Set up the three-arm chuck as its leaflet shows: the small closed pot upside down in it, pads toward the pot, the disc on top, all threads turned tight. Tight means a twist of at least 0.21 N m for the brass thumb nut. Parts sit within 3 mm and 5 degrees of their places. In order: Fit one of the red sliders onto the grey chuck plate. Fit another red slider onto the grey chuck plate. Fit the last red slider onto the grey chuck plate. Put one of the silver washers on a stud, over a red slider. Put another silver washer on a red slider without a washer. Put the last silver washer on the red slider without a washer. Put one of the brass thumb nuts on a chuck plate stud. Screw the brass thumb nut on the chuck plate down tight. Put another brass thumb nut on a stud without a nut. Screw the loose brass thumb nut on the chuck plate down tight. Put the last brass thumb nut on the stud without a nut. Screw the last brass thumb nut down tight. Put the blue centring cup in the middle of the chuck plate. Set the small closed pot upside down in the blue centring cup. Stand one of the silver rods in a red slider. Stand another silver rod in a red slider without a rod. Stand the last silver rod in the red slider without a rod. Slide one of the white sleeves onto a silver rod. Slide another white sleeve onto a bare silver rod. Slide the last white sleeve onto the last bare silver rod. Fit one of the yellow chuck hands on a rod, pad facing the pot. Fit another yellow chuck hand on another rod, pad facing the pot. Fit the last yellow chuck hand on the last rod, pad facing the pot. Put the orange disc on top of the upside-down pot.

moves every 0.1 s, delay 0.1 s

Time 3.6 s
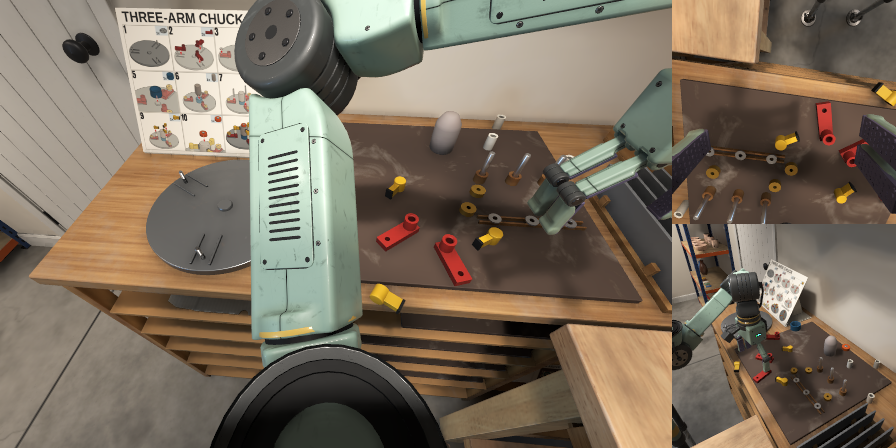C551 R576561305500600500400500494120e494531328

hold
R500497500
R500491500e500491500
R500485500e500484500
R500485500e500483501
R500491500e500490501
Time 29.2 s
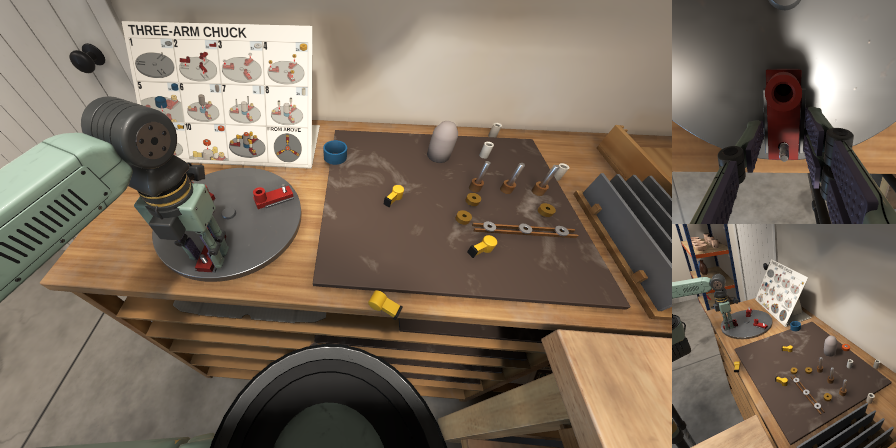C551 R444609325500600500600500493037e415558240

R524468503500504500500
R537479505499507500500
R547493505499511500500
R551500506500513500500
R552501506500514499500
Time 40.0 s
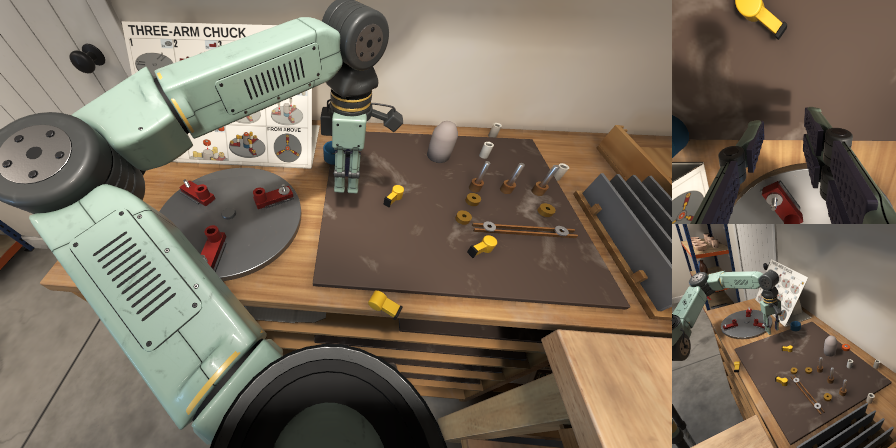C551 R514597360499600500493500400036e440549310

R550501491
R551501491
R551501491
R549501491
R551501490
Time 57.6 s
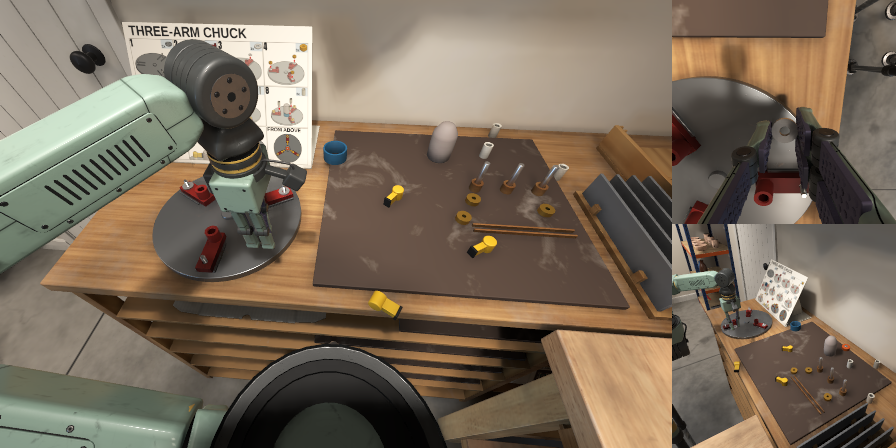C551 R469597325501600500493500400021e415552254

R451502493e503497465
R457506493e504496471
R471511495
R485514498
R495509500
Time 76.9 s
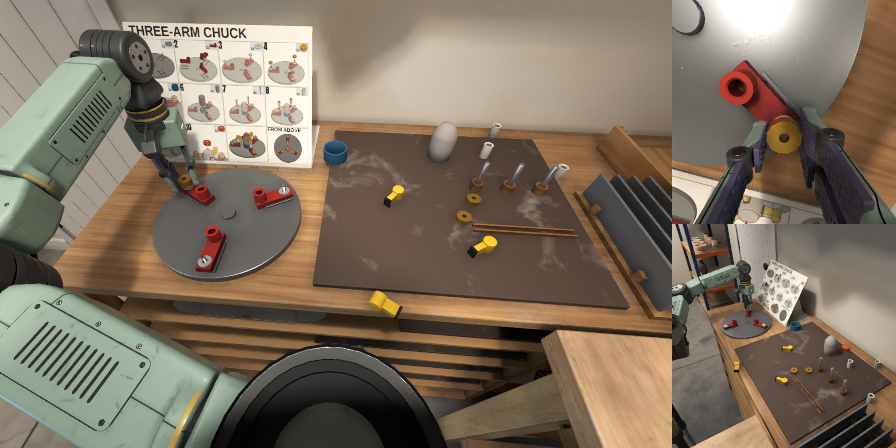C551 R420607370500600500404500474027e419563282

R501499500500500500508
hold
R500500500500499500500
R499500500500496500500
R499500500500483500500
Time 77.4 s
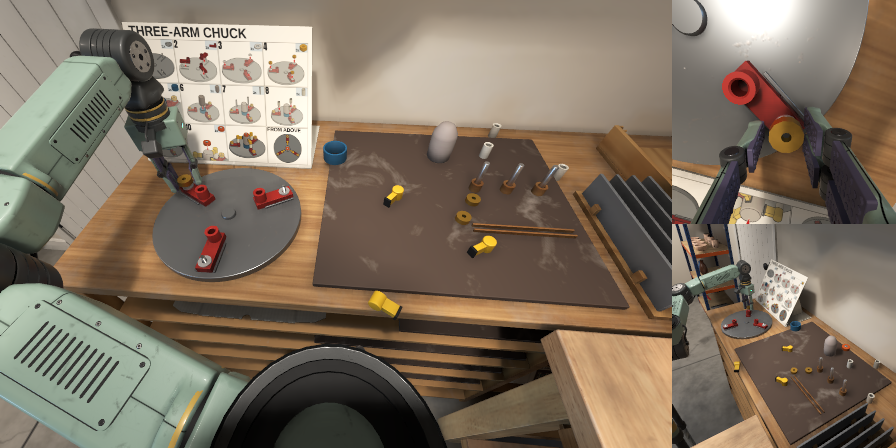C551 R420607370500600500404500474035e419563282

R500500500500467500500
R500500500500454500500
R500500500500449500500
R499501500500447500500
R499501500500445500500
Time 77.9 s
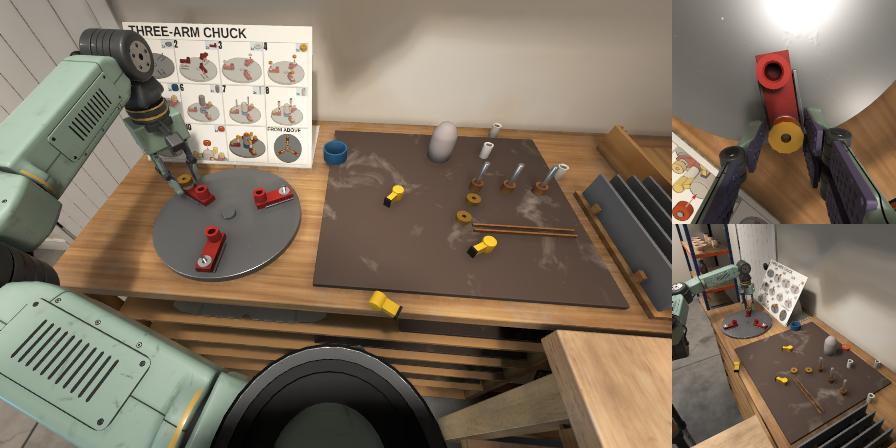C551 R420607370500600500438500421035e419562282

R500500500501445500500
R500500500501446500500
R500500500500447500500
R500500500500446500500
R500500500500445500500
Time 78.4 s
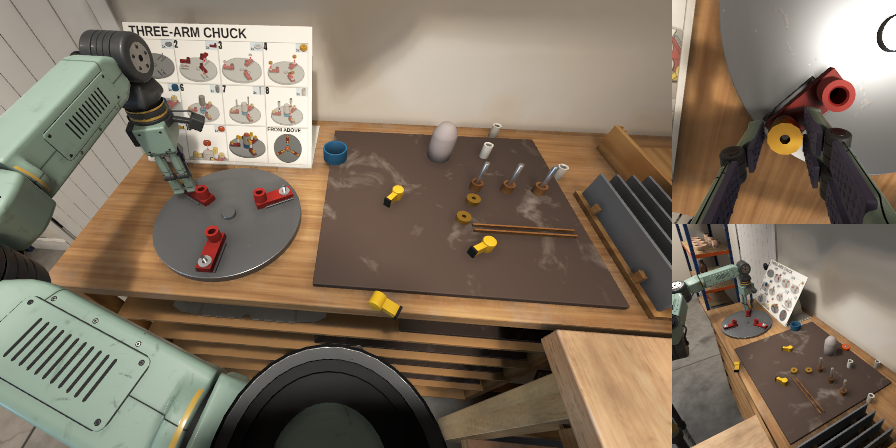C551 R420607370500600500535500406035e419559281

R500500500500446500500
R500500500500446500500
R500500500500445500500
R500500500501446500500
R499500499501445500500
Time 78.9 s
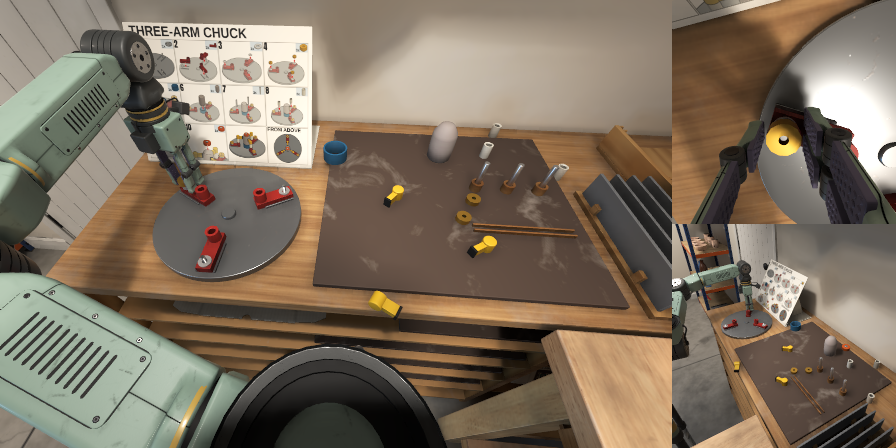C551 R420607370500600500598500481035e420556281

R499500499500445500500
R501500500500445499500
R501501500500446500500e501497499
R500500500500446500500
R500500500500445500500
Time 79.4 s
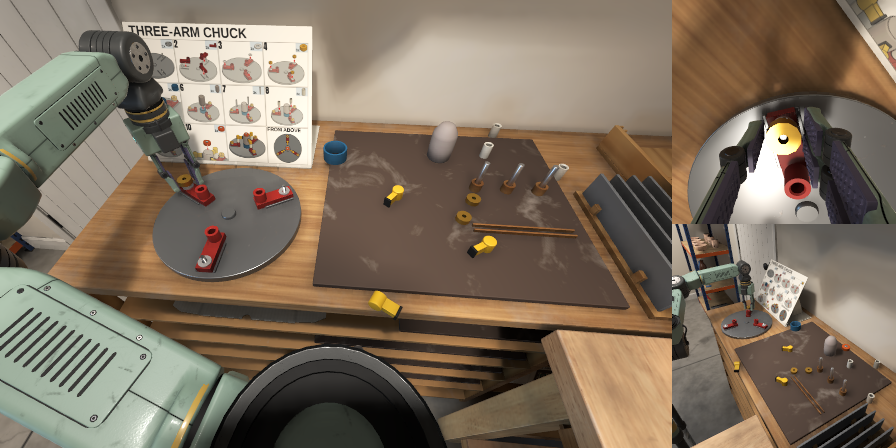C551 R420607370500600500567500574035e420552280

R500500500500445500500
R500500500500445500500
R501500500500446500500
R501500500500446500500
R500500500500447500500
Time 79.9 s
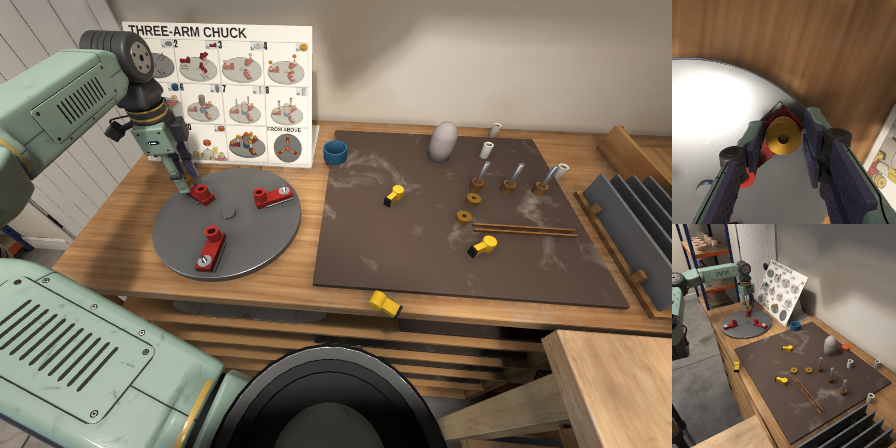C551 R420607370500600500471500596035e422548280

R500500500501452500500
R500500500500460500500
R500500500500476500500
R500500500500491500500
hold
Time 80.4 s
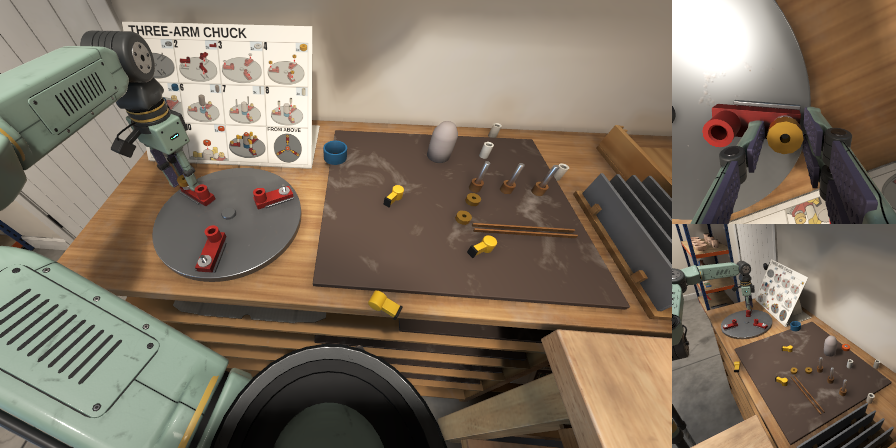C551 R420608370500600500412500547035e424543280

R500500500500501500484
hold
R500500500500500500500
hold
hold
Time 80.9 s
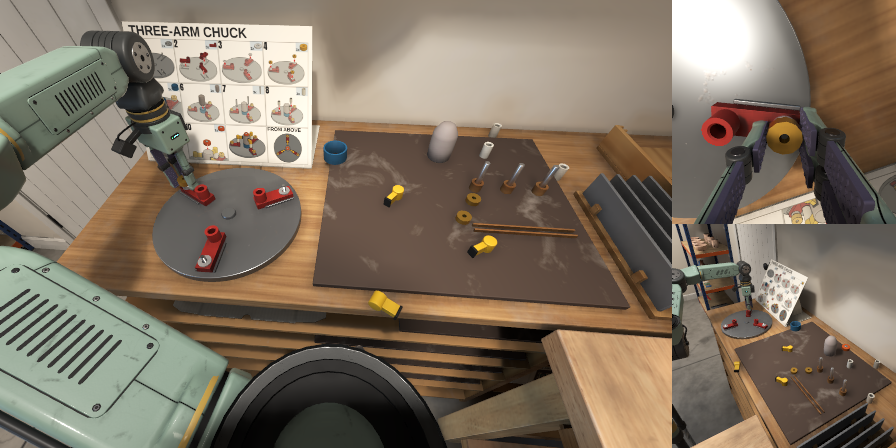C551 R420608370500600500411500546028e424543280

hold
hold
hold
R500500500500503500490
R500500500500517500500
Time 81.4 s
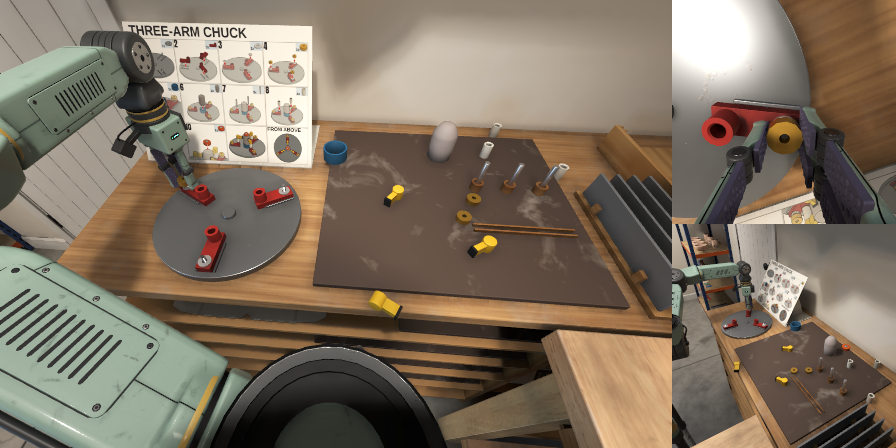C551 R420608370500600500411500546027e424543280

R500500500500533500500
R500500500500545500500
R500500500500551500500
R500500500500555500500
R499500500500555500500
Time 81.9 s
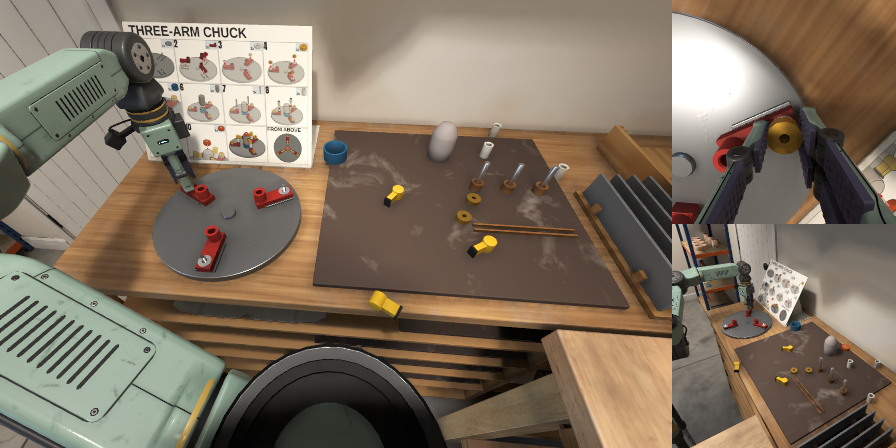C551 R420608370500600500465500594027e422548280

R499500500500555500500
R499500500500554500500
R499500501500554500500
R499500501500555500500
R499500501500554500500
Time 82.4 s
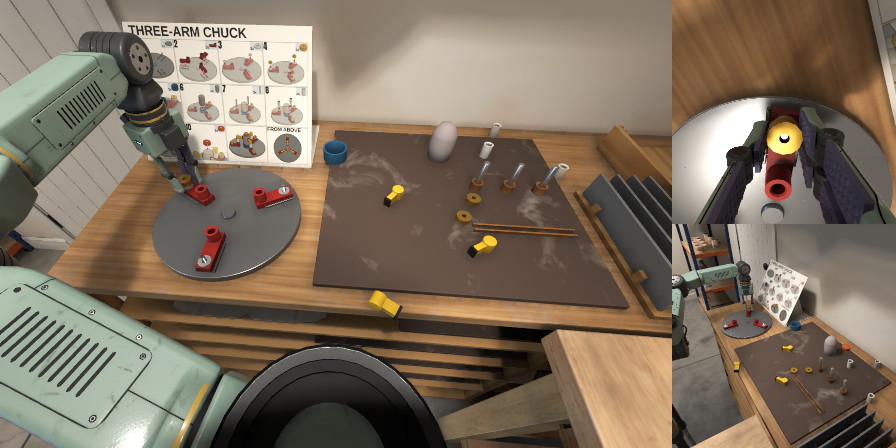C551 R420608370500600500555500583027e420552280

R500500501500554500500
R500500502500555500500
R500500502500554500500
R500500502500555500500
R500500502501555500500
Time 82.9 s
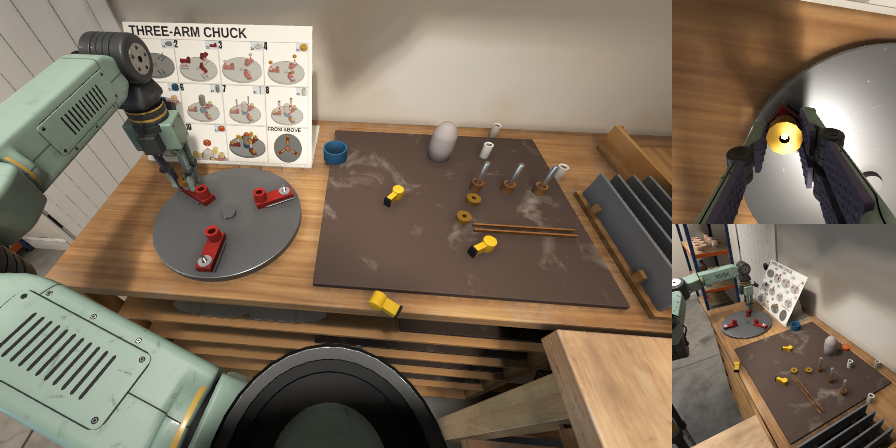C551 R420608370500600500600500496027e420556280

R500500502501555500500
R501500502500554500500
R501500502500555500500
R501500501501555500500
R501500501501554500500
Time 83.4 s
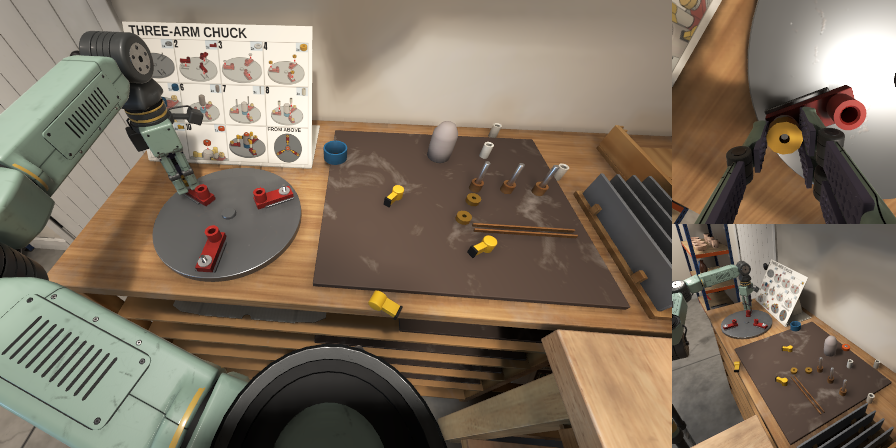C551 R420608370500600499548499412027e419559281

R501500501500554500500
R502500501500555500500
R502500500500555500500
R501500500500555500500
R501500500500554500500
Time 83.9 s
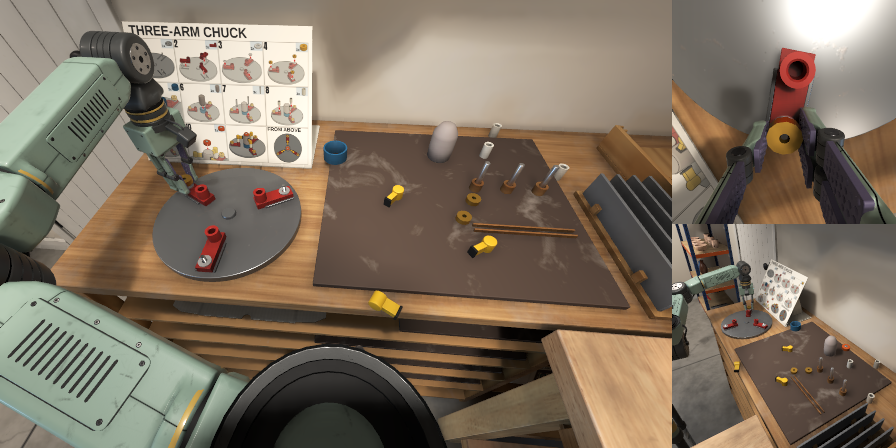C551 R420608370500600500442500419027e419562281

R501500500500550500500
R501500500500541500500
R501500500500524500500
hold
hold
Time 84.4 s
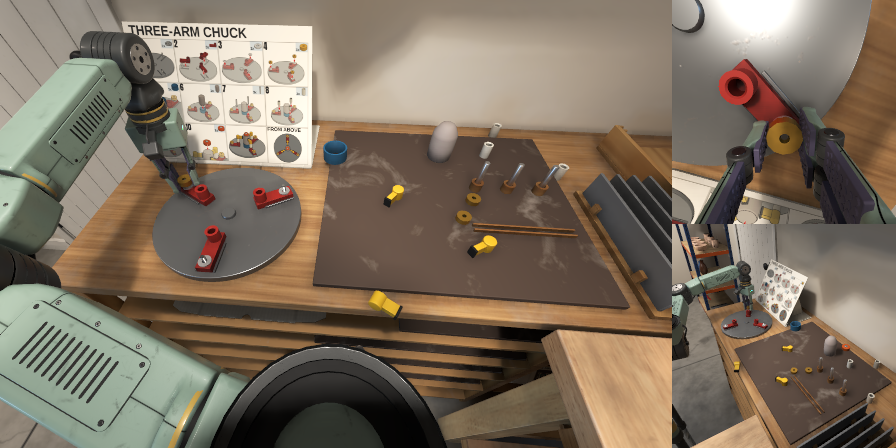C551 R420608370500600500403500474027e419563281

hold
R501500500500500500510
R501500500500500500509
hold
hold
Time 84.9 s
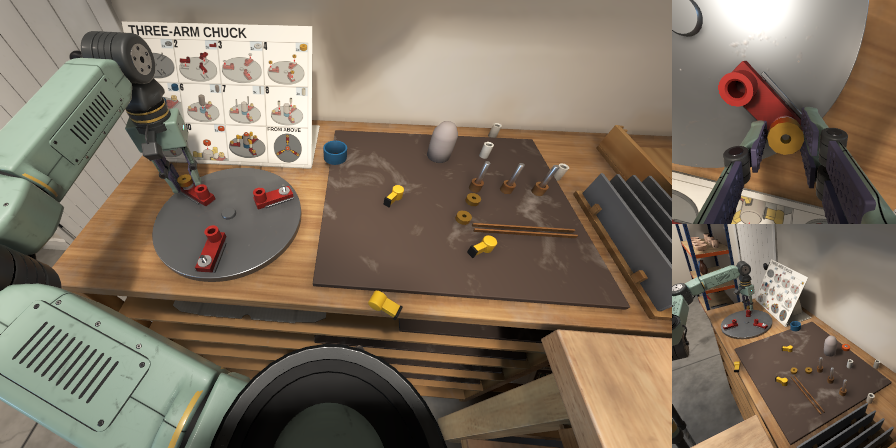C551 R420608370500600500403500475034e419563281

R499500500500491500500
R499500500500474500500
R500500500500460500500
R500500500500451500500
R500500500500447500500e500500500
